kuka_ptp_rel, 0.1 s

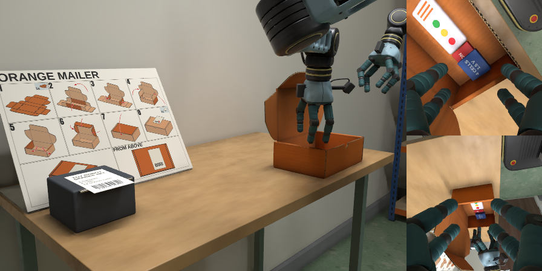R joints -9 80 1 111 105 -72 -154, 408 -320 985, 9 49 -87, -98 19 0, 39, tips 19 -27 131, 19 28 132, -19 27 131, -19 -27 131. L joints 60 23 -84 100 57 -82 35, 424 8 884, 10 -10 -99, -74 65 -14, 63, tips 19 40 131, 19 -40 131, -19 -40 131, -19 39 131. Torso joints 765. Base. Camera -28 841 1057, 70 -69 -19, -70 -71 -1

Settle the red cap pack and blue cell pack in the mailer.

R: GRIP(38.8)
L: PTP_REL {A1 -0.69, A2 -1.56, A3 0.85, A4 -1.33, A5 -0.98, A6 -1.65, A7 6.70}
L: GRIP(63.6)
